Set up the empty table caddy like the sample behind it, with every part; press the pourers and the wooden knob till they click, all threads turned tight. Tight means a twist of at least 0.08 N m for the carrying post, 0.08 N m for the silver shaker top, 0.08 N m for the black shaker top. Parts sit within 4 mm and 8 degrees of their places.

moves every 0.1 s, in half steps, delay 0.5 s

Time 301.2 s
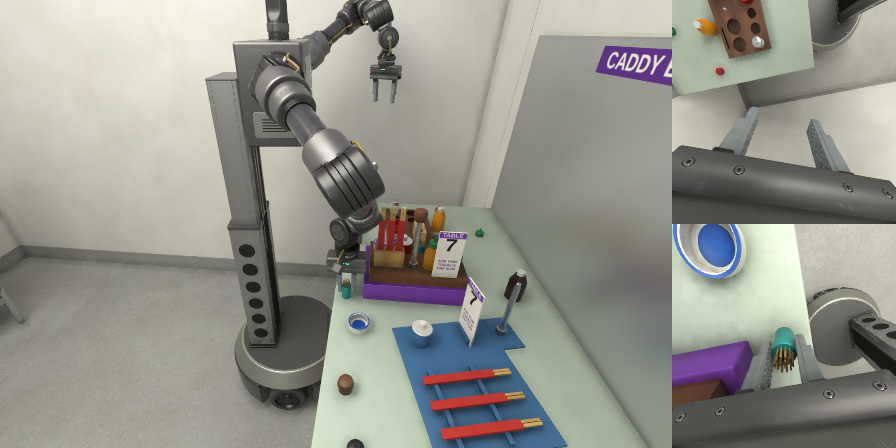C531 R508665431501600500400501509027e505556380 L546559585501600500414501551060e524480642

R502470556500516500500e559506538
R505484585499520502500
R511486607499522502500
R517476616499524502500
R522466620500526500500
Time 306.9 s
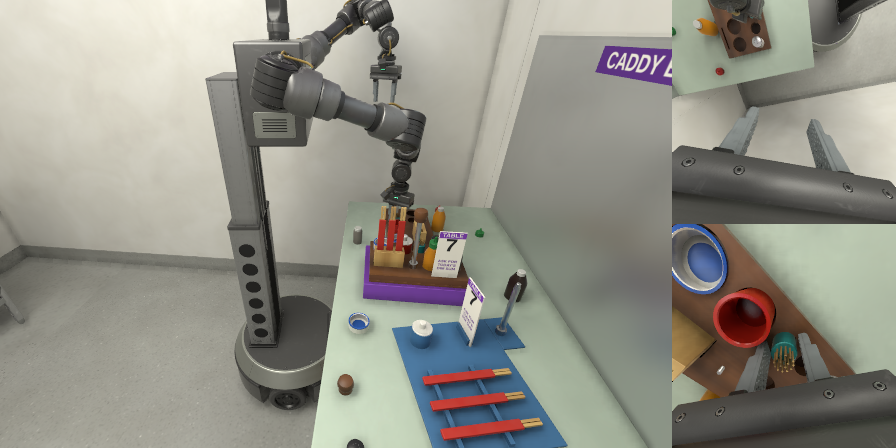C531 R560662529500600499418501557036e549559480 L546559585500600500414501551060e524480642

R453470473e512478467
R429492458
R411506443
R399512432
R399514425e495526449
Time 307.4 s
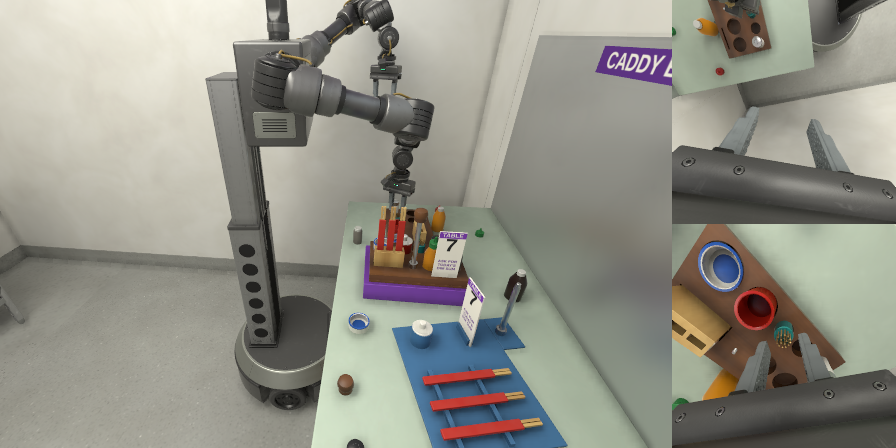C531 R558649528501600499418501557036e552552476 L546559585500600500414501551060e524480642

R401512418e494524446
R407508413e491524447
R415508406e489526440
R425510399499502502500e484528429
R433514392e478530415
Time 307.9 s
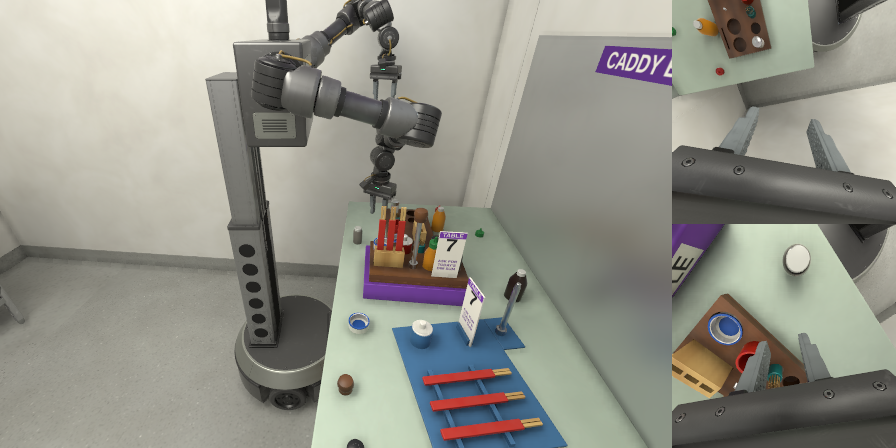C531 R534649512501600499418501557036e553554461 L546559585500600500414501551060e524480642

R442516386e469528396
R453516384500500500500e456522370
R465516378e437508341
R474516375e412492321
R487516375e384476315
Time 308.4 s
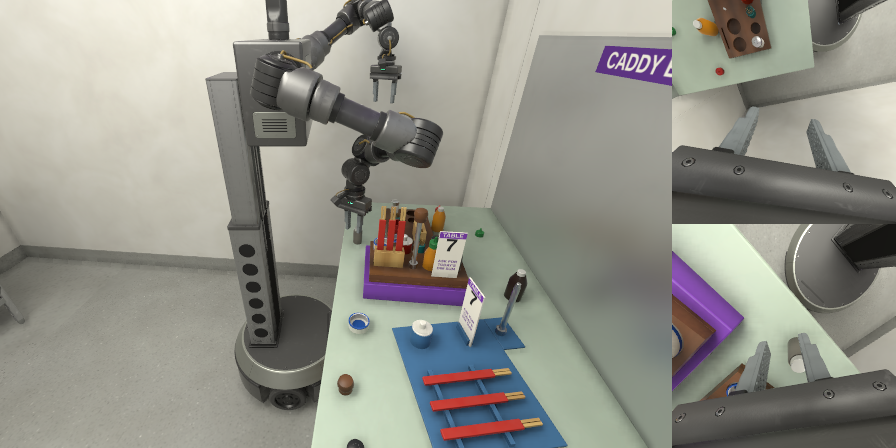C531 R512651486500600499418501557036e549561443 L546559585500600499414501551060e524480642

R500516374e368458328
R510516374e366446358
R519514375e376442391
R527512377e394442418
R534512381e417450445
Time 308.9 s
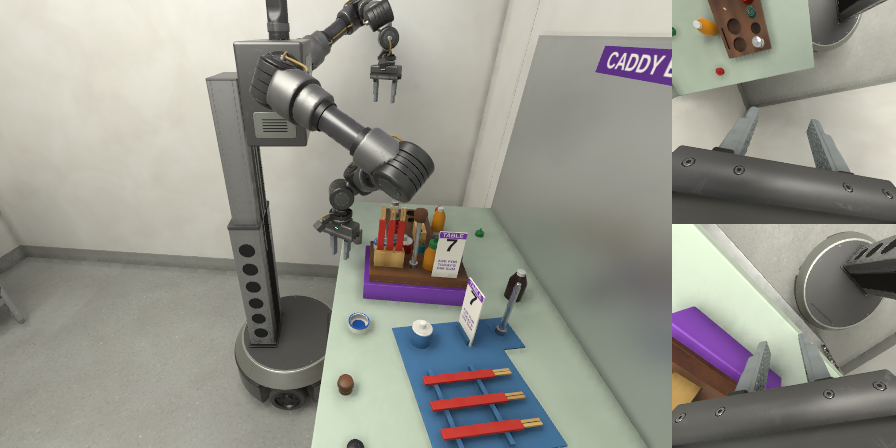C531 R503655456500600499418500557036e535563410 L546559585500600499414501551060e524480642

R537512391e439464465
R536512403500500500500e461474479
R528510427
R520508455
R511504478
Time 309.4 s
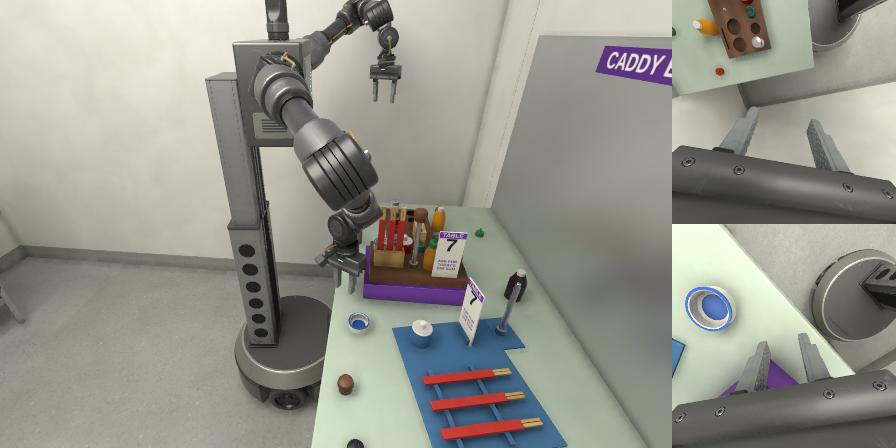C531 R508660419500600499418500558036e498547373 L546559585501600499414501551060e524479642

hold
R500500500
hold
hold
hold
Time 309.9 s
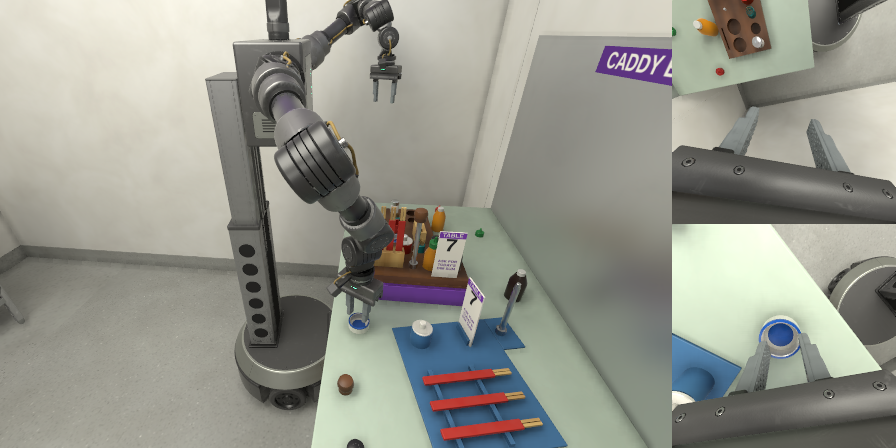C531 R515662402500600500418500558036e492544370 L546559585500600500414501551060e524480642

hold
R500500503
hold
R499500502
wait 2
R500500500500500500476
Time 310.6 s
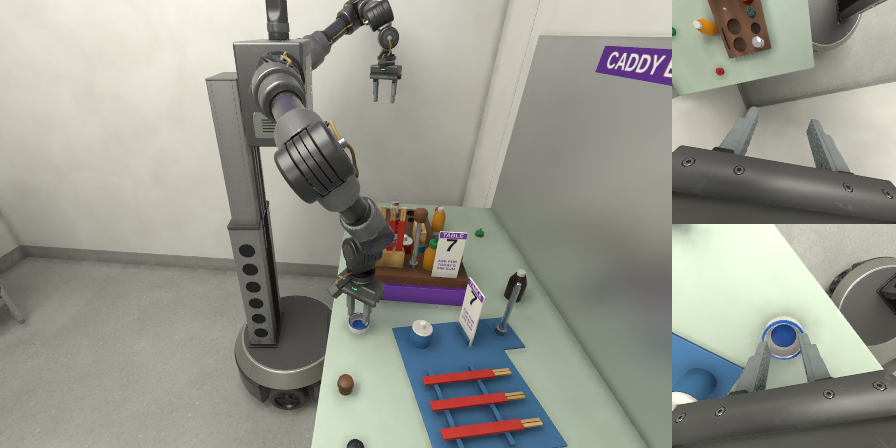C531 R515662402500600499418500558036e492544370 L546559585501600500414501551060e524480642

hold
hold
hold
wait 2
R500506500
R503520500501500498500
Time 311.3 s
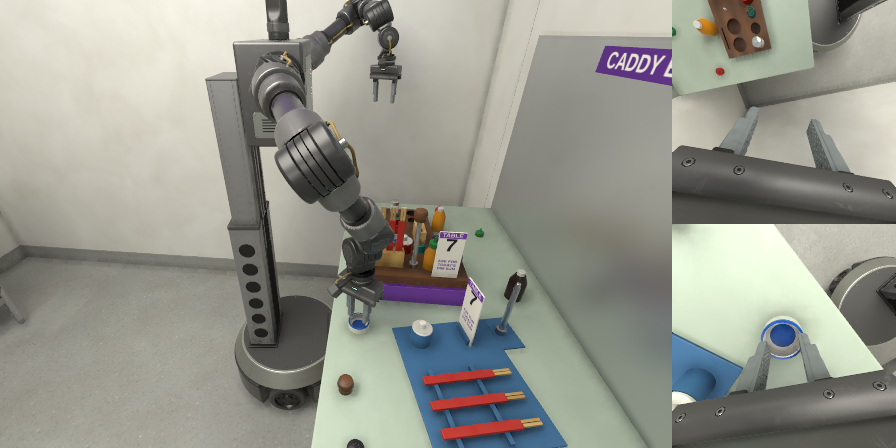C531 R515663402500600499418500558022e492544370 L546559585501600500414501551060e524480642

R503528500
R503528500
R502520501
R500510500
hold
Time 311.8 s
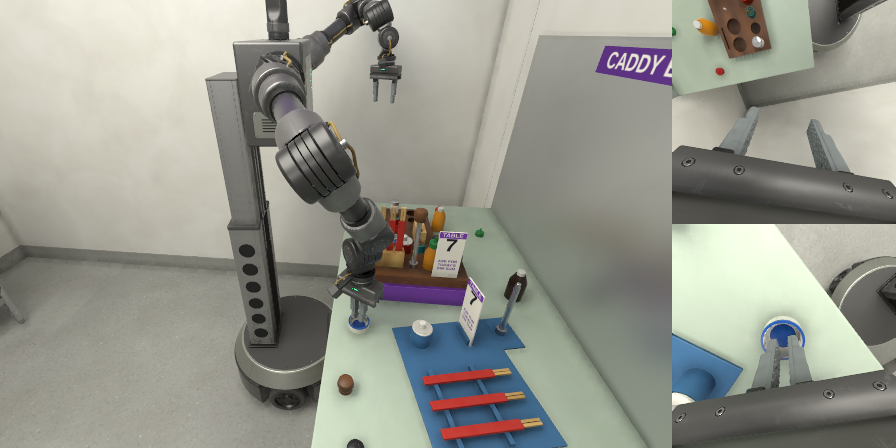C531 R515665402500600500418500558012e493545371 L546559585501600500414501551060e524480642

hold
hold
R500500500500500500517
hold
hold
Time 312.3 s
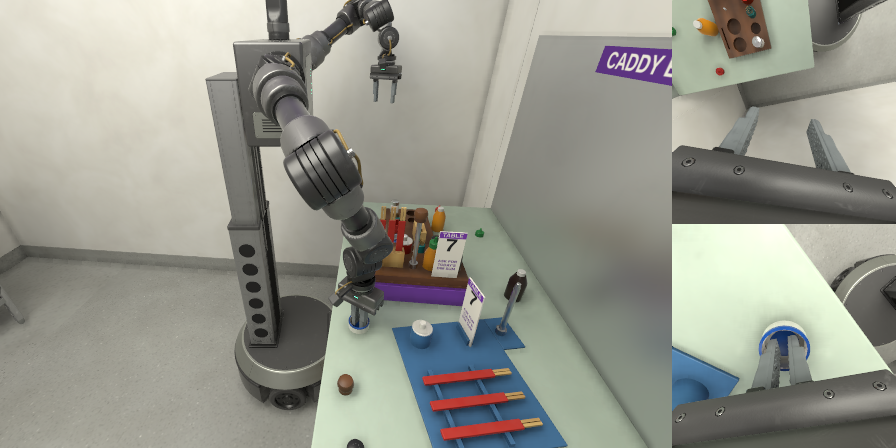C531 R516669402501600500418500558012e494548372 L546559585500600500414501551060e524480642

hold
hold
hold
hold
hold
hold
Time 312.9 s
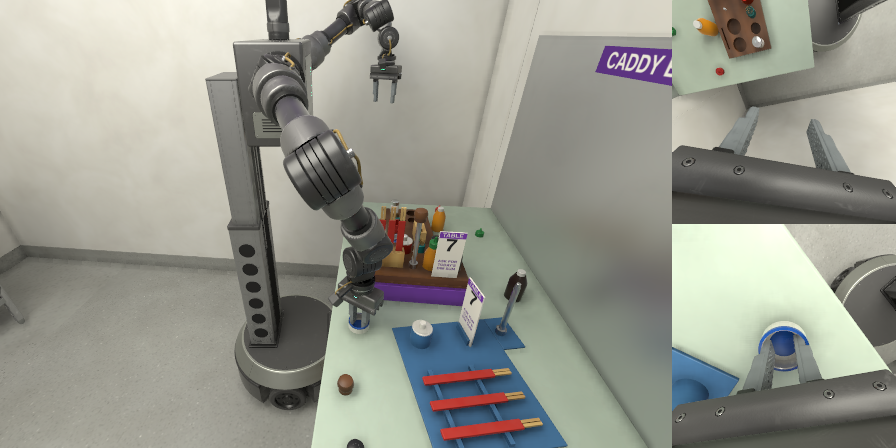C531 R516669402501600500418500558025e494548372 L546559585501600500414501551060e524480642

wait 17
R499490502
R499470502
R493458513
R485462534
R472474559
R464486587e531516515
R460494607e553532529
R463494619e573544543
R469486621e590550560
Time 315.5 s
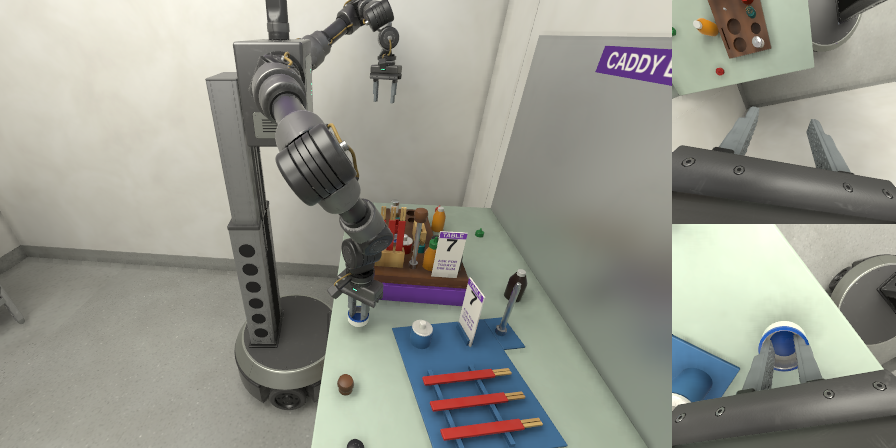C531 R515663404501600500418501558025e492545371 L546559585500600500414501551060e524480642

R481476622
R494468624
R508464622500500503500
R526464618e635504664
R541462614e616480663
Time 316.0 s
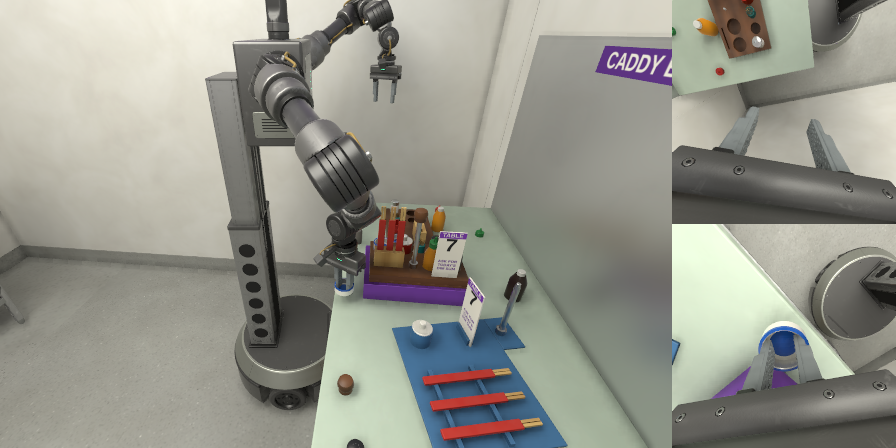C531 R505659434501600500418501558025e507553380 L546559585500600500414501551060e524479642

R559464607e587462639
R571470596
R581486586
R591510576
R601530568
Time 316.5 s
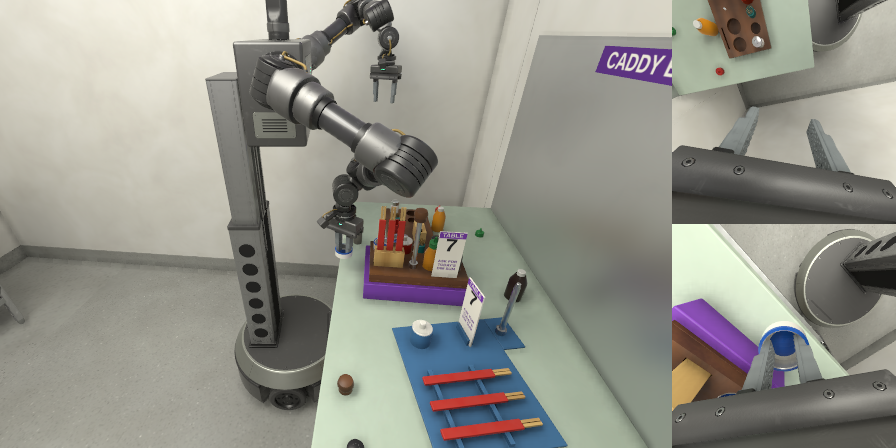C531 R508650463500600501418500557025e536560409 L546559585500600500414501551060e524479642

R605540559e507506537
R607542550e506508539
R600538540e505508538
R583532528
R559524518
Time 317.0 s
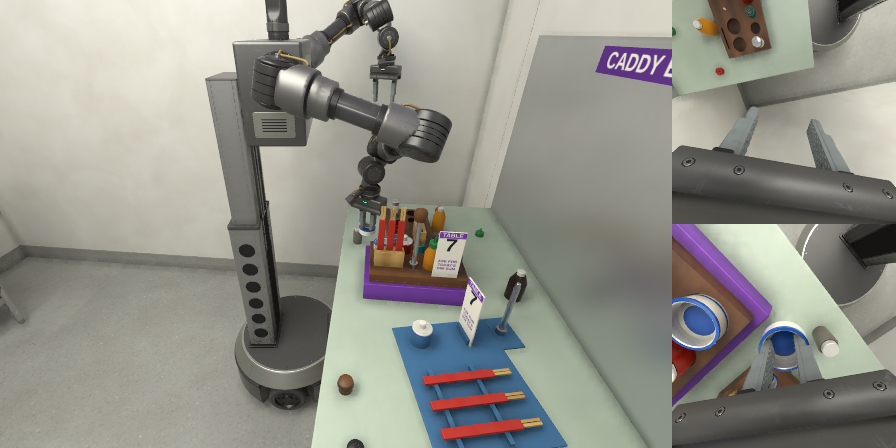C531 R529647487500600500418500557025e551552436 L546559585501600500414501551060e524479642

R533514509
R514506501
hold
hold
hold
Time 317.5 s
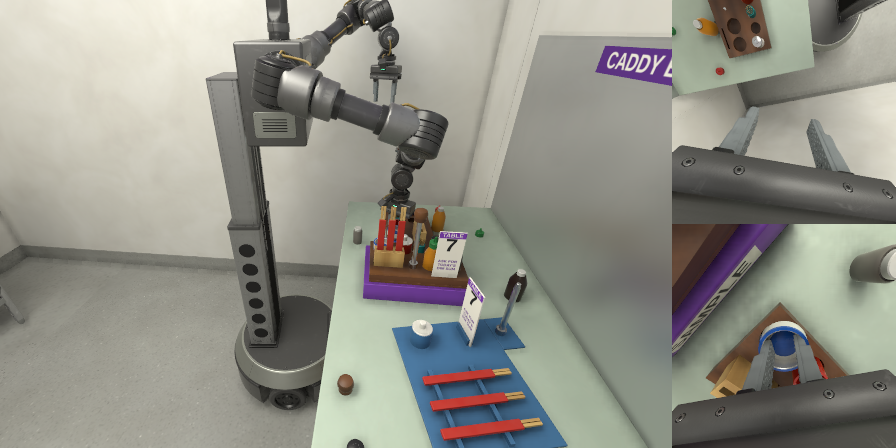C531 R556657499499600500418499557025e552554448 L546559585501600500414501551060e524479642

hold
hold
R499504502
R497508500
R497512500
R499512502
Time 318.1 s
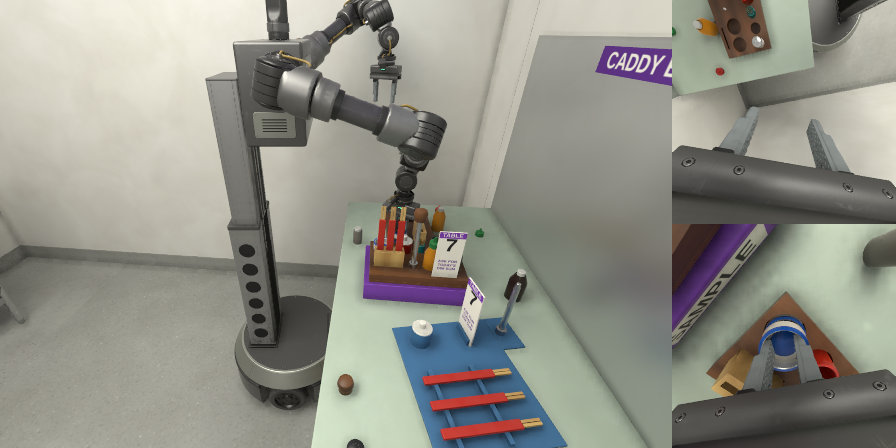C531 R558658499500600500418500557025e552555448 L546559585500600500414501551060e524480642

R499510502
R500510500
R500508500
hold
R500500500
hold
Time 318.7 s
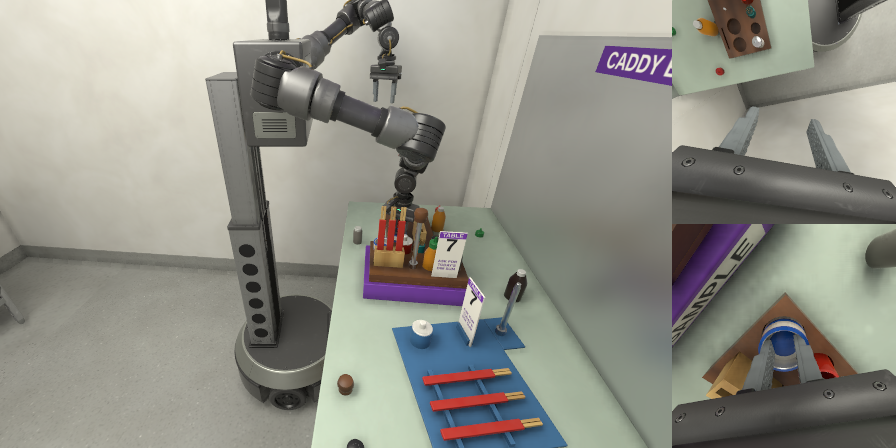C531 R557661500500600500418500557025e552557449 L546559585500600500414501551060e524480642

hold
hold
R498500499
hold
R498500499500500500490
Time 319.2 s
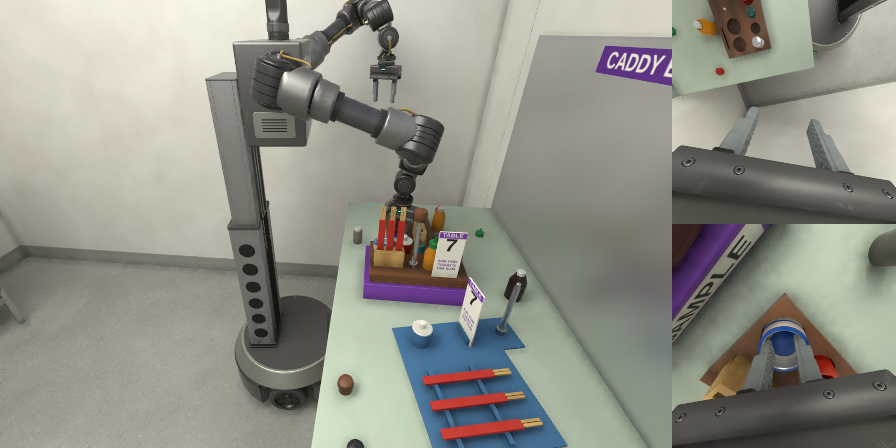C531 R557662500500600500418500557025e552558449 L546559585501600500414501551060e524480642

R500500500
hold
hold
hold
hold
R500492500
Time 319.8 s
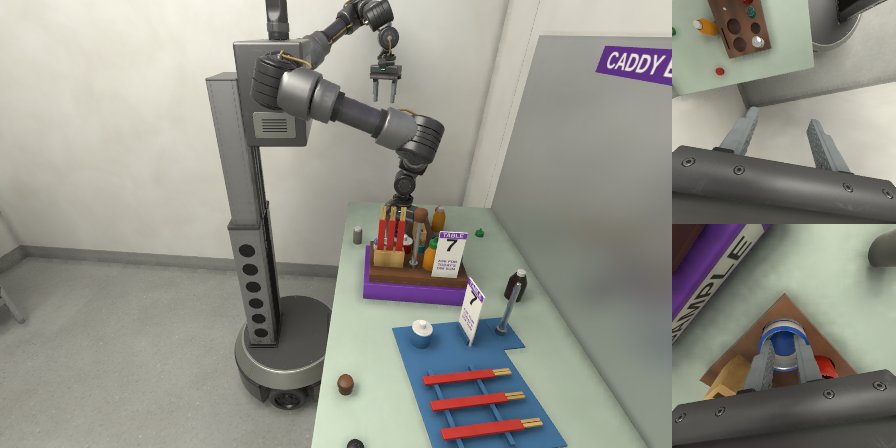C531 R557662499500600500418500557025e552558449 L546559585500600500414501551060e524480642

R500474500
R501456496
R499444487
R498438469
R498434444
R500426426e496440420
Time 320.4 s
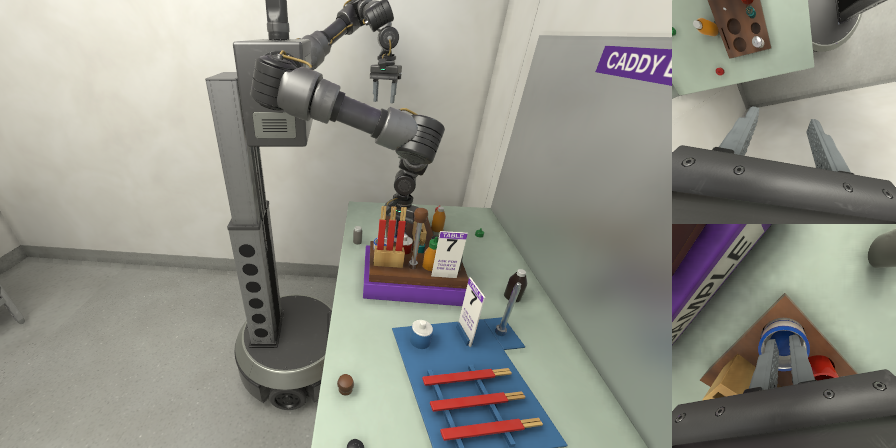C531 R557661499500600500418500557015e552556449 L546559585500600500414501551060e524480642

R497416419e491426417
R497406419
R496402420
R497402422
R499402420e460416422
